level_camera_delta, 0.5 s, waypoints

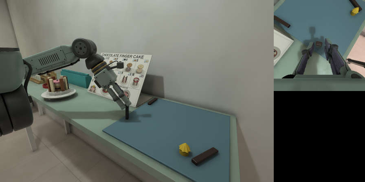R -46 202 477, 58 82 -2, -2 -1 -100, 34. Base. Camera 295, 1 32 95, 100 -2 0

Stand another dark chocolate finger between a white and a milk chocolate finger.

R510493500476413562500
